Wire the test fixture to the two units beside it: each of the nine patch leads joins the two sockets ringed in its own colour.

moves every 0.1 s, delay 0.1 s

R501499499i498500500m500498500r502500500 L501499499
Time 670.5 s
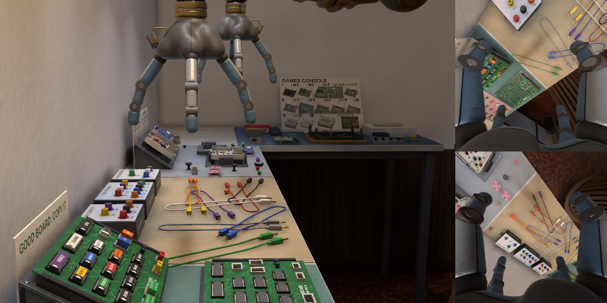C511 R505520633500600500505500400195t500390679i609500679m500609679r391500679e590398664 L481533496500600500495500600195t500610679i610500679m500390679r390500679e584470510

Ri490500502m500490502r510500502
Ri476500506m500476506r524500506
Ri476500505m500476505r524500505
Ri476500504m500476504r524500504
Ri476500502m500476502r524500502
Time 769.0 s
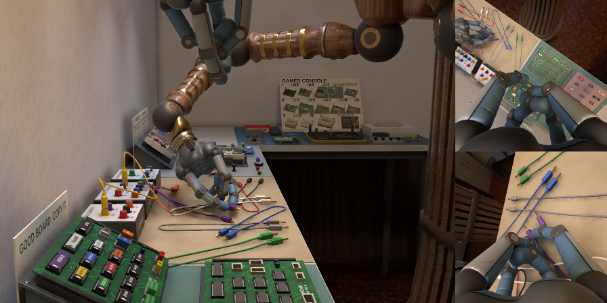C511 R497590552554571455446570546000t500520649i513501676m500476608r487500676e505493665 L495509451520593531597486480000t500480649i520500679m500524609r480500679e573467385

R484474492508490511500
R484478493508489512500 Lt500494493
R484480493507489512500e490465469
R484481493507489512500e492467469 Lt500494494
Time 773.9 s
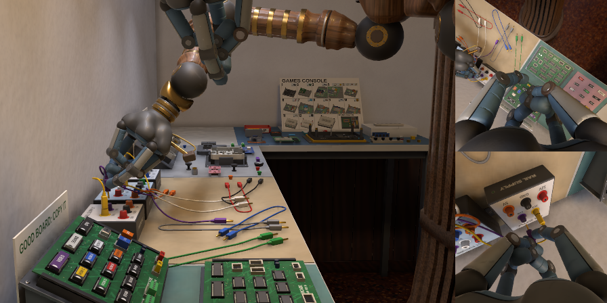C511 R435572526440576473436435458000t500520649i513502675m500476608r487498676e495477640 L495509451520593531597486480000t500481650i520500679m500524609r480500679e573467385

hold
hold
Lt500494493
R501499501501501500500
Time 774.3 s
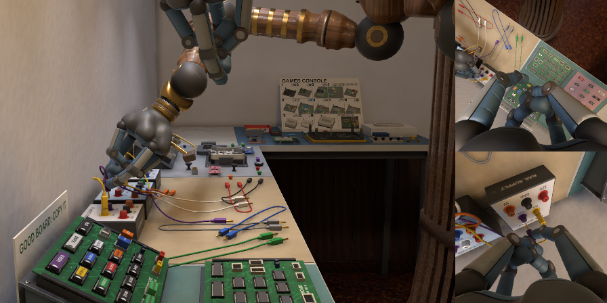C511 R435572526440576473436435458000t500520648i513502675m500476608r487498676e495477640 L495509451520593531597486480000t500480649i520500679m500524608r480500679e573467385

R502502501501502501500 Lt500494494
R503505500500502503500e497506492 Lt500494494
R502506500 Lt500494494
R502505501500500501500
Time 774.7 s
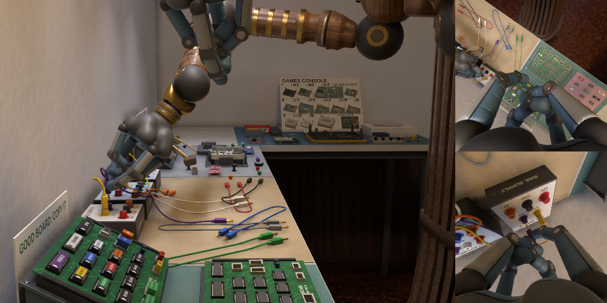C511 R435573526438574475437434459000t500520649i513502675m500476608r487498676e494478638 L495509451520593531597486480000t500481650i520500679m500524609r480500679e573467384

R501504501 Lt500493491
R500503501 Lt500493491
R501503501
R501504501
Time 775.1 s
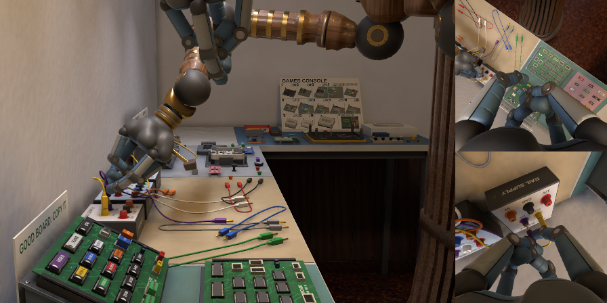C511 R435575526438574475437434459000t500520648i513504675m500476608r487500676e494480638 L495509451520593531597486480000t500480649i520500679m500524608r480500679e573467384

Lt500494493
hold
Lt500494494
Lt500494494
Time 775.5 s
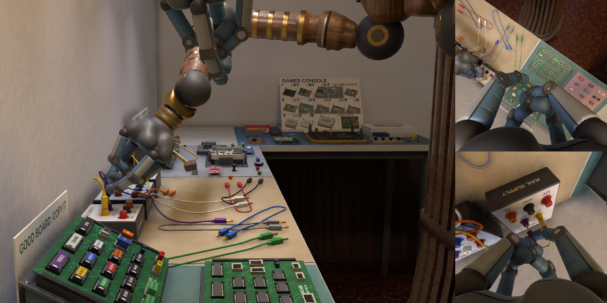C511 R435575526438574475437434459000t500520648i512505675m500476608r487501676e494480638 L495509451520593531597486480000t500480650i520500679m500524608r480500679e573467385

Lt500494494
R501497501
R501492501 Lt500493491
R500493501 Lt500493491
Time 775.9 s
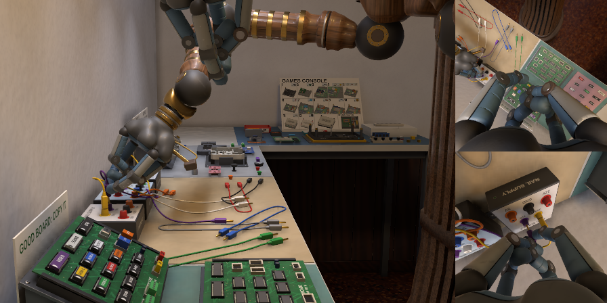C511 R435574526438574475437434459000t500520649i513503675m500476608r487499676e494479638 L495509451520593531597486480000t500480650i520500679m500524608r480500679e573467385

hold
hold
Lt500494493
R500501501
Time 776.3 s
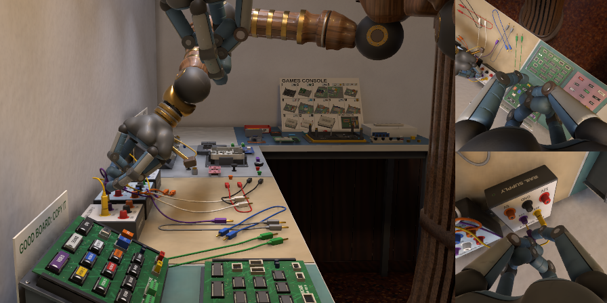C511 R435573526438574475437434459000t500520648i513502675m500476608r487499676e494479638 L495509451520593531597486480000t500480649i520500679m500524608r480500679e573467384

R500504501 Lt500494494
R500504501 Lt500494494
R500503501 Lt500494494
R501502501e499501496
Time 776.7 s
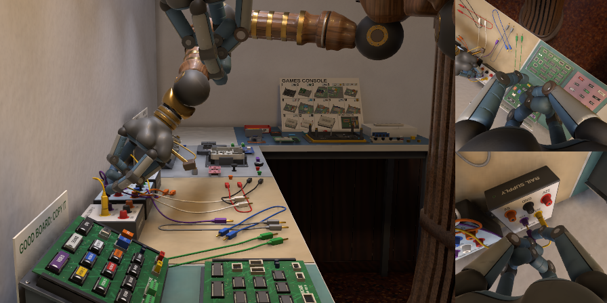C511 R434575526438574475437434459000t500520649i513502675m500476608r487499676e494480638 L495509451520593531597486480000t500481650i520500679m500524608r480500679e573467384

R502502501 Lt500493491
R501501501 Lt500493491
hold
hold
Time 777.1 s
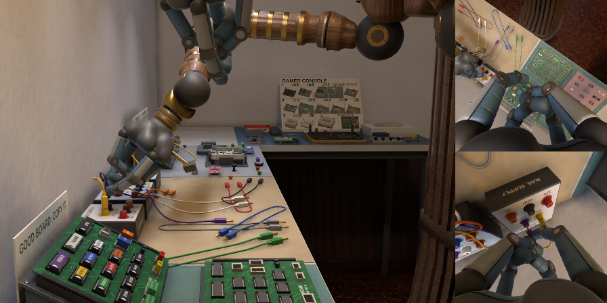C511 R435576526438574475437434459000t500520648i512503675m500476608r487499676e494480638 L495509451520593531597486480000t500480649i520500679m500524608r480500679e573467385

Lt500494493
R501501501
R501504501 Lt500494494
R501508502 Lt500494494
R501510502 Lt500494494
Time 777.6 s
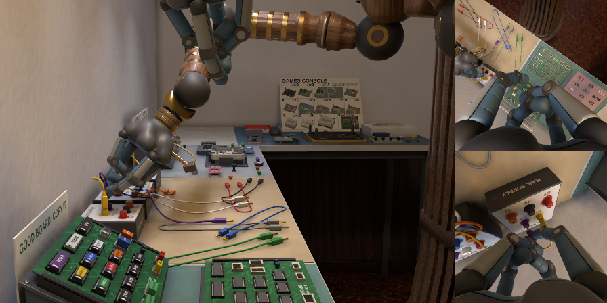C511 R435576526438574475437434459000t500520648i512504675m500476608r487500676e494481638 L495509451520593531597486480000t500480650i520500679m500524608r480500679e573467385

R500512501
R500512501 Lt500493491
R499513501t500506495 Lt500493491
R500511502e499504497
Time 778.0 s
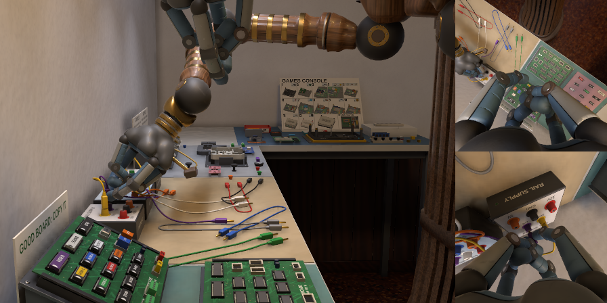C511 R435580526438574475437433459000t500520647i512505674m500476608r486501676e494484638 L495509451520593531597486480000t500480649i520500679m500524608r480500679e572467385

R500511502t500506493e499503496
Re499506497 Lt500494493
hold
R499502501 Lt500494494
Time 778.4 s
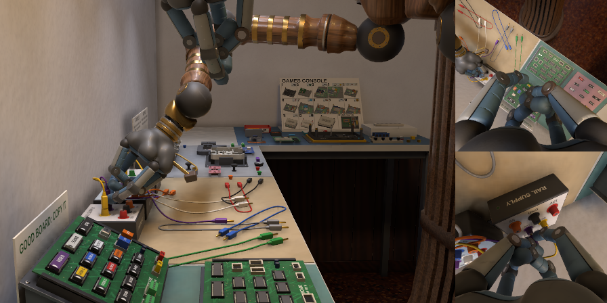C511 R435581526437574475438433459000t500521646i512506674m500477608r486503676e494484637 L495509451520593531597486480000t500480649i520500679m500524608r480500679e572468385

R499499501 Lt500494494
Lt500494494
R500501502
R500501502 Lt500493491
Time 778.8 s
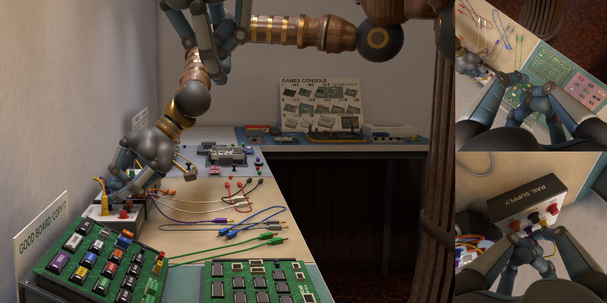C511 R435581526438574475438434459000t500520648i512505675m500475607r486501676e494484637 L495509451520593531597486480000t500481650i520500679m500524608r480500679e572467385

Lt500493491
Rt500506496i508500500r493500500
Rt500506493i510500500r490500500
Rt500508488 Lt500494493
Rt500510486i510500500r490500500
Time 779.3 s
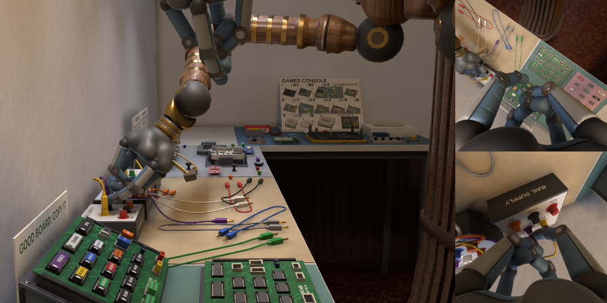C511 R435581526438574475437434459000t500520648i516505674m500476608r483501675e494484637 L495509451520593531597486480000t500480649i520500679m500524608r480500679e572467385

Rt500510485i504500499r498500500 Lt500494494
Rt500507490i500498502r501499502 Lt500494495
Rt500507490i496497502r504499502
Rt500506494i494497501r504499502
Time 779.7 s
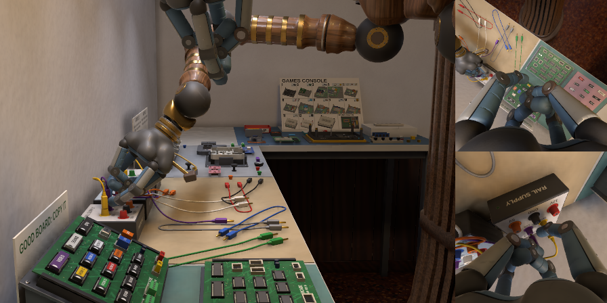C511 R435581526438574475437434459000t500521645i523504675m500476607r477501676e494484637 L495509451520593531597486480000t500481651i520500679m500524608r480500679e573467385

Rt500506496i497497502r502499502 Lt500493491
Ri499498503 Lt500493490
Rt500510490
Rt500514480 Lt500494492
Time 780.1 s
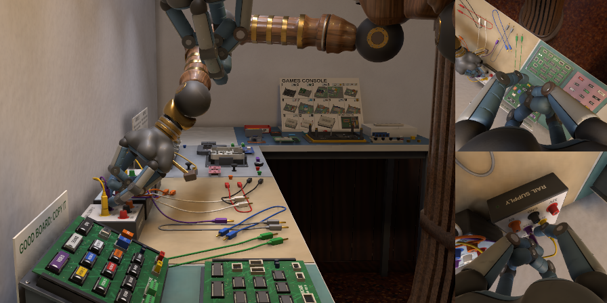C511 R435581526438574475437434459000t500520648i520500678m500476607r480500679e494484637 L495509451520593531597486480000t500480649i520500679m500524608r480500679e573467385

Rt500516477 Lt500494493
R500499501500500499500 Lt500494494
R500491501501499497500t500513480m500497505 Lt500494494
R499484501502499494500t500510484 Lt500494495
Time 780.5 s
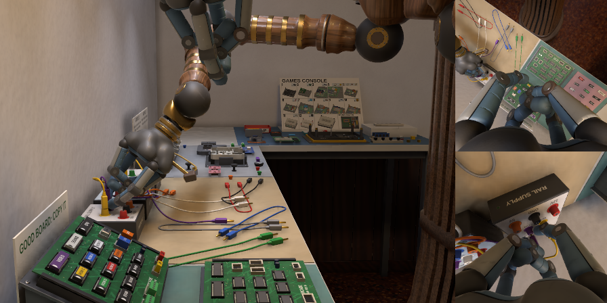C511 R435581526438575475437434459000t500522645i520500679m500477607r480500679e494484637 L495509451520593531597486480000t500480649i520500679m500524608r480500679e573467385

R497483500502498491500t500507490 Lt500494494
R496483499502497488500t500506493m500498506e502474492
R495483500503497487500t500506493e501478489 Lt500493491
R494485499503497488500t500508491e500487490 Lt500493491
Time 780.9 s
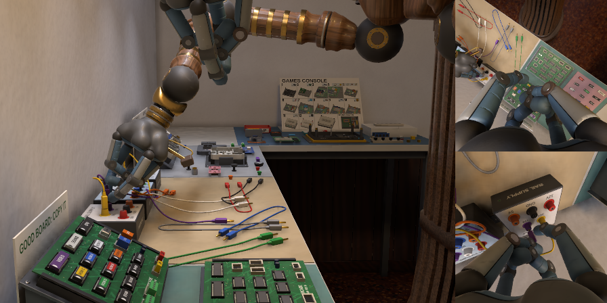C511 R435576526452584476429447454000t500517654i520500679m500475608r480500679e495473635 L495509451520593531597486480000t500481650i520500679m500524608r480500679e573467385

R493488499501498490500t500510487e499495492
R493491499501499493500t500511486e499499494
Rt500512486m500499504e499500495 Lt500494493
R495494499500500499500t500513485
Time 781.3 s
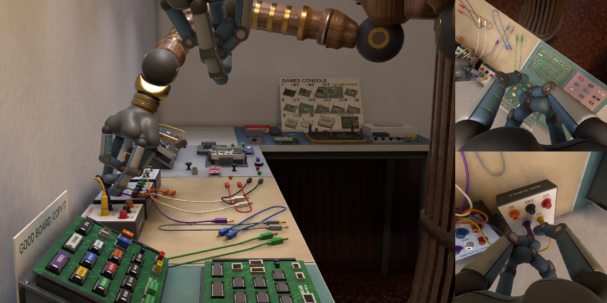C511 R435574526464591478424458451000t500513658i520500679m500475610r480500679e494471633 L495509451520593531597486480000t500480649i520500679m500524608r480500679e572467385

Lt500494494
Rt500513485 Lt500494494
Ri490500499r510500499 Lt500494494
Ri480500488r520500488
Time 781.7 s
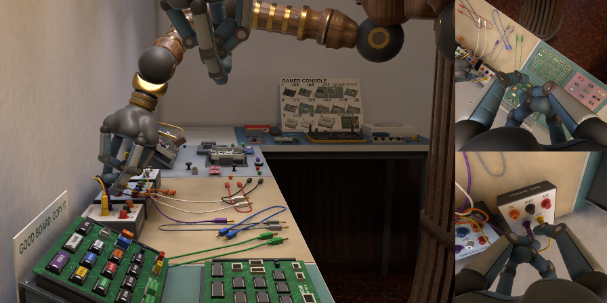C511 R434574526465591478424458451000t500517654i520500679m500475609r480500679e494471632 L495509451520593531597486480000t500481651i520500679m500524608r480500679e572467385

Ri480500488r520501488 Lt500493491
Ri480500487r520501487 Lt500493491
Rt500507491i481499487r519501487
Rt500507490r519501486
